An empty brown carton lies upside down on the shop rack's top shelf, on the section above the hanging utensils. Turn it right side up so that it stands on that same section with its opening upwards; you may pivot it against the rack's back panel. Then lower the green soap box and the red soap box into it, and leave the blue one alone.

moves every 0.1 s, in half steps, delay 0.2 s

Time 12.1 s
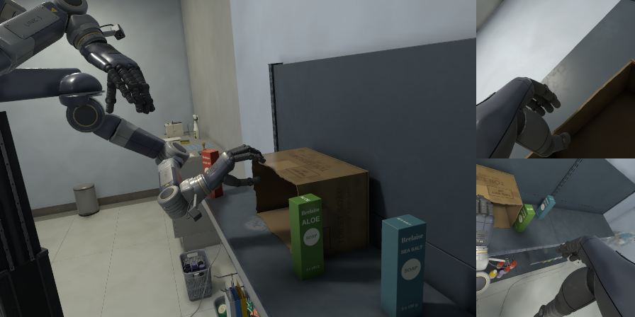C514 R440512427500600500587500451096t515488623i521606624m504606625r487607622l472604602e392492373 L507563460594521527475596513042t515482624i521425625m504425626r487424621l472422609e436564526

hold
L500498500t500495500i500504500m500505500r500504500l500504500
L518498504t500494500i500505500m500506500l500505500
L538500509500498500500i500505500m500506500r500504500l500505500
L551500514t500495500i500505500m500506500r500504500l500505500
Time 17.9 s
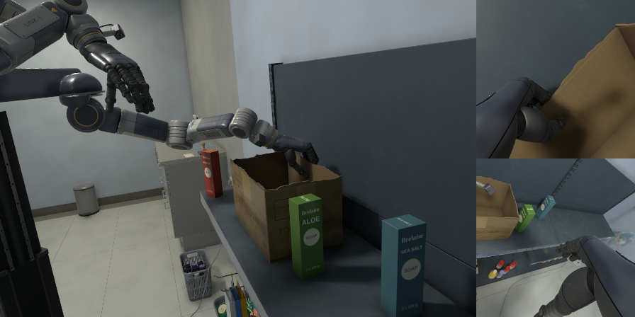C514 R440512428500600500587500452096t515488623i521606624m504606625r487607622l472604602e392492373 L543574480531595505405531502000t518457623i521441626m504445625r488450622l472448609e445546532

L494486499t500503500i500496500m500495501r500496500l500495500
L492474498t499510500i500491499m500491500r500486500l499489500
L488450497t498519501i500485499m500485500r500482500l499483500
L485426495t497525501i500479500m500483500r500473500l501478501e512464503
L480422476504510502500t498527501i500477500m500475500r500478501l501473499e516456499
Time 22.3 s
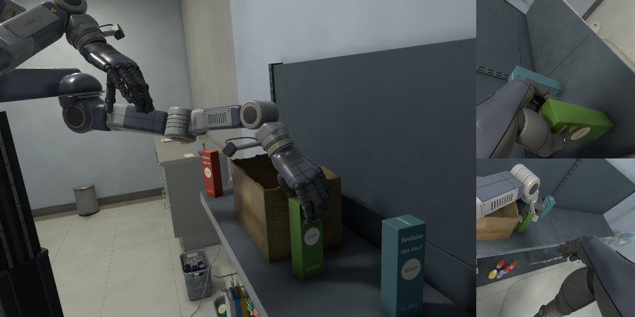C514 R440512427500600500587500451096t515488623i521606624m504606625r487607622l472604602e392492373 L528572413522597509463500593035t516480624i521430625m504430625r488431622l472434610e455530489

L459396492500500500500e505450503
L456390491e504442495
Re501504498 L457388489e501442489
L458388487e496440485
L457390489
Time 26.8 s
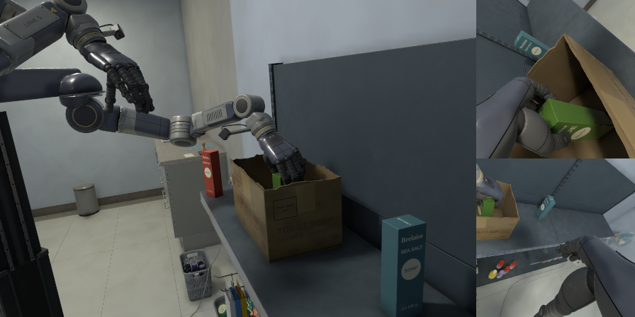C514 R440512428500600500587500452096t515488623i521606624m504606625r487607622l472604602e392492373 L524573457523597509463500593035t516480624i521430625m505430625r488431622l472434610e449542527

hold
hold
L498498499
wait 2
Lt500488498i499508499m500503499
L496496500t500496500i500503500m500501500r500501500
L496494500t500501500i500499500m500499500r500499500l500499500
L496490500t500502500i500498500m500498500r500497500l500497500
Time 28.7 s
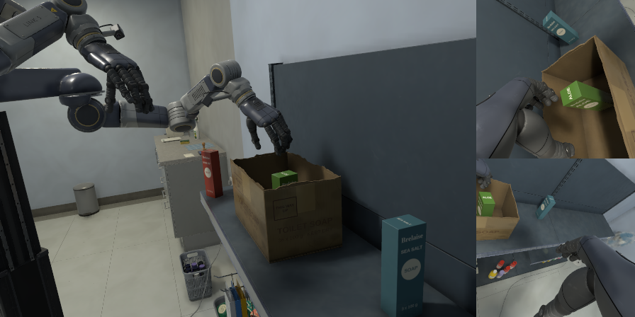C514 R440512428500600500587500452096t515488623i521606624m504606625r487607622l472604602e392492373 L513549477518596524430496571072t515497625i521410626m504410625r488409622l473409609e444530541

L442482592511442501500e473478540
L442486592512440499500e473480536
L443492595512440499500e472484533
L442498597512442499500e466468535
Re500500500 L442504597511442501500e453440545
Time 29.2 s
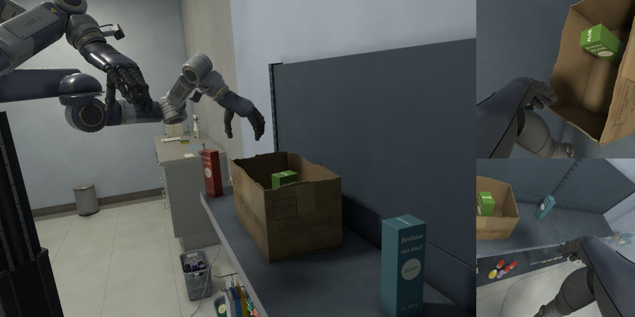C514 R440512427500600500587500451096t515488623i521606624m504606625r487607622l472604602e391492373 L498544501504593537404494527072t515497625i521410626m504410625r488409622l473410609e437525552

L444508598509442500500e446414541
L444516598510442498500e441406532
L442520597510442498500e439406523
L443522595509442500500e449434514
L446522594509442500500e463476514
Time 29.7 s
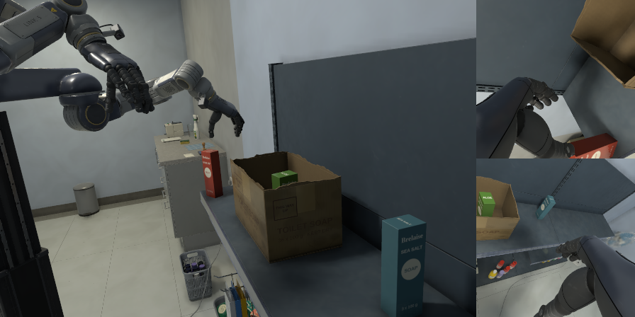C514 R440512428500600500587500452096t515488623i521606624m504606625r487607622l472604602e391492373 L481548532481589541406496466072t515497625i521410626m504410625r488409622l473410609e419503564

L452524586510448498500e472498513
L459530571507458499500e479496508
L475536541504476500500e490492502
L490536513503492499500e503498499
L496520498e507506499
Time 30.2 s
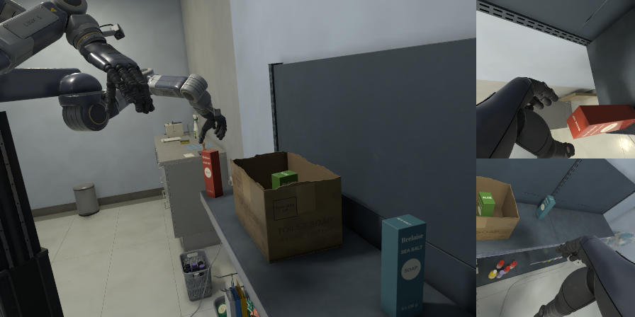C514 R440512428500600500587500452096t515488623i521606624m504606625r487607622l472604602e391492373 L469555552465587535428500430072t515497625i521410626m504410625r488409622l473410609e411499567

L497504497500500500500
hold
L496498498
L496502500t500498500i500502500m500504500r500503500l499503500
L493516501500502500500t500490500i500509500m500512500r500511500l499511500e501494498
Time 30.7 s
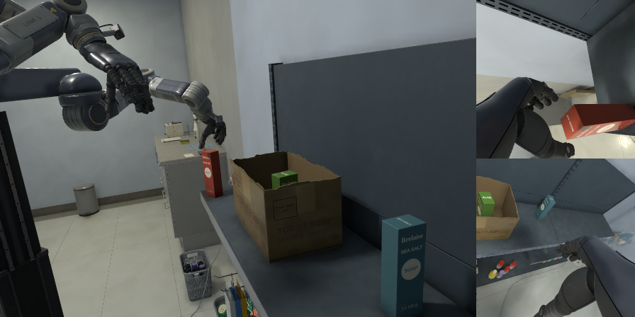C514 R440512427500600500587500452096t515488623i521606624m504606625r487607622l472604602e391492373 L469559552464587535430500429072t515497625i521410626m504410625r488409622l473410609e411499567

L490532502i500510500m500512500e502488496
L493546501500502500500t500490500i500510500m500512500r500511500l500506499e508502497
L496552500t500491500i500511500m499512500r500512500l500508499e510520502
L496546498t500491500i500513500m499512500r500512500l500511500
L496534498t500490500i500507500m500506500r500506499l500506500
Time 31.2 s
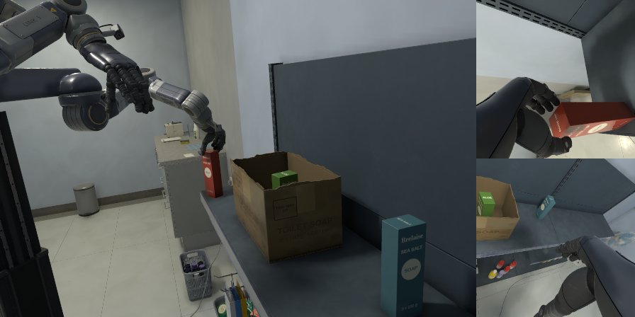C514 R440512427500600500587500452096t515488623i521606624m504606625r487607622l472604602e391492373 L468569553465586536429500430045t515485625i521423626m504426626r488424622l473423609e412500567

L496520500t500501499i500507499m500500499r500506499l500504500
Lt501494499i500504499m501503499r500501500l500504500
Lt502488497i500507498m500505498
Lt502481497i500508498m500505499r500501500
Lt501483497r500503499
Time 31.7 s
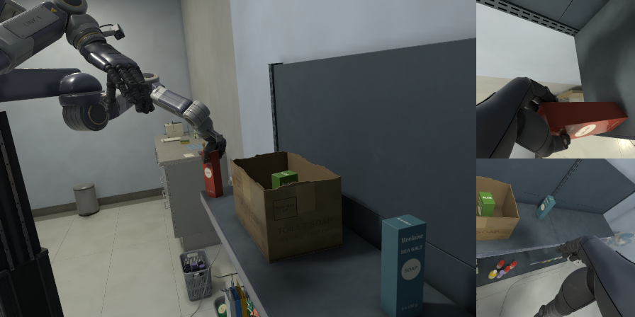C514 R440512428500600500587500451096t515488623i521606624m504606625r487607622l472604602e391491373 L468574553465586536429500430037t515483625i521431626m504431625r488431622l472433609e413503567

Lt501483497i499509498m500505499
hold
Lr500501500
hold
hold
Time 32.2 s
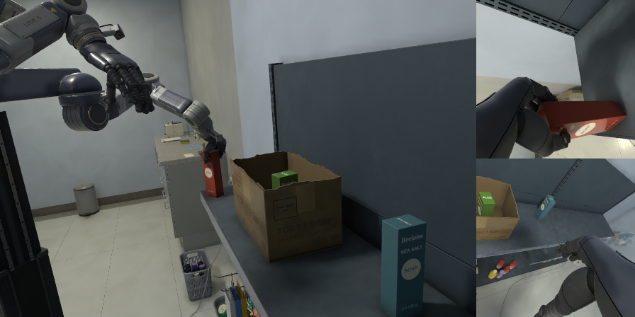C514 R440512427500600500587500452096t515488623i521606624m504606625r487607622l472604602e391492373 L468574553465586536429500430035t515481624i520431626m504431625r487432622l472433609e413503568

hold
L496478498501502498500
L502454496501504498500
L517430486500514500500t499483497i500510498r500502500
L531414475500526500500e498478495
L544402465501534498500e503500499
L552396464500540500500e509510500
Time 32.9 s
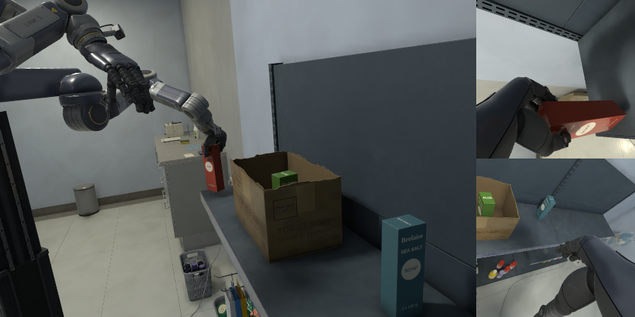C514 R440512428500600500587500452096t515488623i521606624m504606625r487607622l472604602e391492373 L471564551468587539423500436035t516481625i521431626m504431626r487432622l472434609e411498567

L553396465500542500500t498483496m501506498r500503499l501501500e515508496
L552398464500540500500e524508491
L552398462500540500500e531506486
L551400460501542498500e538504480
L551410446501540498500e550506472
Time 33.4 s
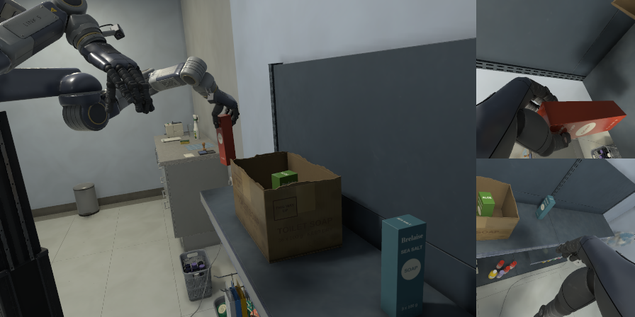C514 R440512427500600500587500451096t515488623i521606624m504606625r487607622l472604602e391491373 L485538543483587547406500465035t516481625i521431626m504432626r487433622l473434609e414500566

L550426429500538500500e567516460
L549454408500534500500t497483497i500509498r501502500l500501500e574518448
L545478393501530498500e571512442
L539492386501526498500e567510436
L536500389501522498500e566518429
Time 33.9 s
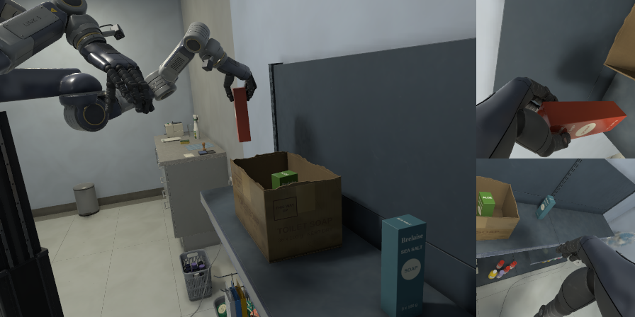C514 R440512428500600500587500451096t515488623i521606624m504606625r487607622l472604602e391492373 L501518526501587549400500502035t515482624i521431626m504432625r487433622l473434609e430503557

L532502396501520498500e556518431
L526500409500518500500e545514435
L518498431500514500500e528502453
L510498454501510498500e516500470
L501498478e510504483
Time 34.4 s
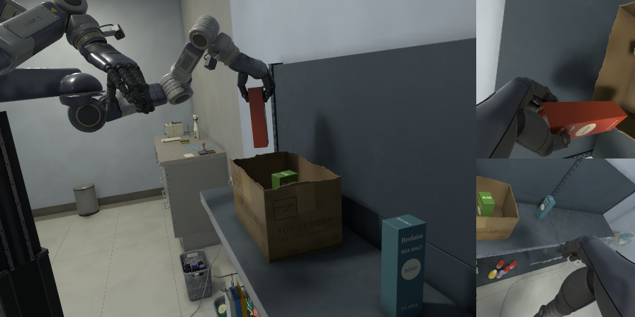C514 R440512427500600500587500451096t515488623i521606624m504606625r487607622l472604602e391491373 L513518496511587549403500523035t515482625i521431626m504432625r488433622l473434610e446506538

Le502500496
hold
hold
L497516497498500504500
L500544496498500508500
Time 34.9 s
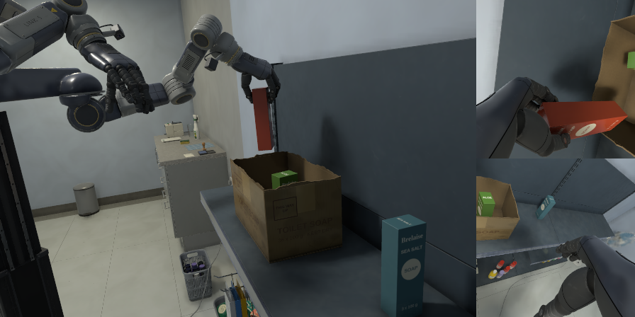C514 R440512428500600500587500452096t515488623i521606624m504606625r487607622l472604602e391491373 L515518491514586548404500527035t515482625i521431626m504432625r488433622l473434610e448506535

L499572497499500506500
L496592498
L496604500e494558517
L496606500e491558516
L494606499e491560509
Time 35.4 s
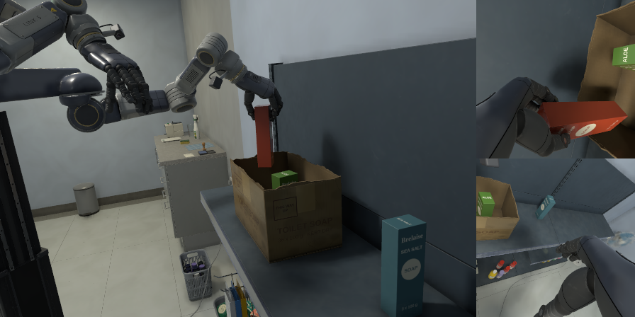C514 R440512427500600500587500451096t515488623i521606624m504606625r487607622l472604602e391492373 L516537490510587548404497527035t515482625i521431626m504432625r488433622l473434610e448518537

L495602497e490556507
L495586497e493546501
L495564497e494534499
L496544498
L496528498
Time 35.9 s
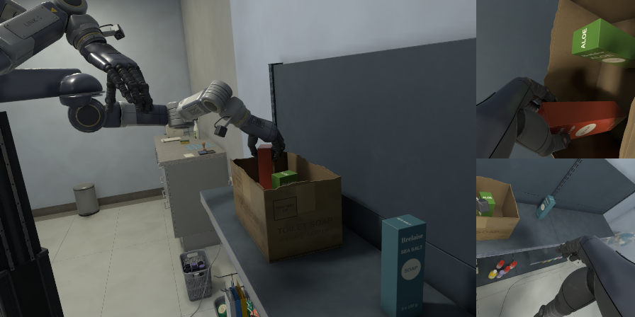C514 R440512428500600500587500452096t515488623i521606624m504606625r487607622l472604602e391492373 L516563490510587548404497527035t515482625i521431626m504432625r488433622l473434610e445530539

L494520499
L496516500
hold
hold
L496496498
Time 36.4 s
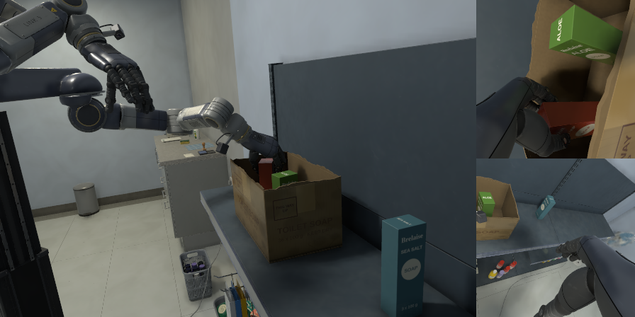C514 R440512428500600500587500452096t515488623i521606624m504606625r487607622l472604602e391491373 L516573490511587548404497527035t515482625i521431626m504432625r488433622l473434610e444536540

hold
Lt499487498i500506499m500504499r500502499l500501500
Lt500496500i500502500m500501500r500501500
L496494500t500501500i500499500m500499500r500499500l500499500
L496492500t500502500i500498500m500498500r500497500l500497500
L496488498t499503500i500497500m500496500r500496500l500496500
L496478498t499504500i500496500m500495500r500495500l500495500
L496460498t500510499i500487499m500487499r500487500l500484500
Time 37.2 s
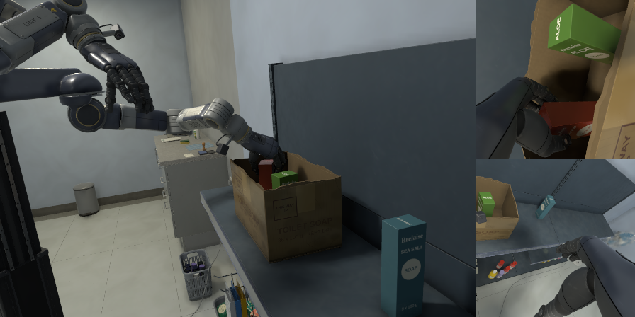C514 R440512427500600500587500452096t515488623i521606624m504606625r487607622l472604602e391491373 L516573490511587548404497527039t515484625i521430626m504431626r488432622l473433610e444536540

L495432497t500515499i500480499m500481499r500481500l499477498e511464496
L489408499t500511500m500483500l500481497e513448495
L467398500t500505500r500489499e505450504
L444396503m500497500l500497499e500450509
L434404505e495452511
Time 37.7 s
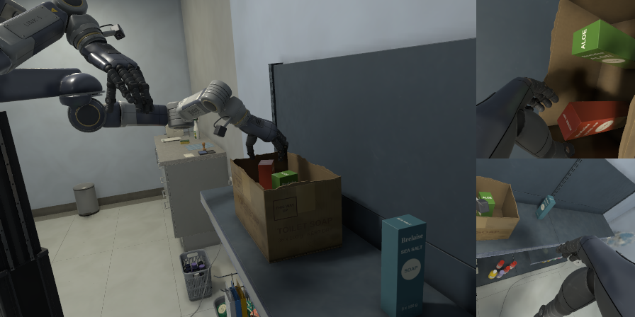C514 R440512427500600500587500452096t515488623i521606624m504606625r487607622l472604602e391491373 L514555490511587548404497527075t515499624i521409625m504409625r488411622l472408608e446525540

L434416505
L448434503
L464460501e496468505
L482480501l500501501e496474505
hold
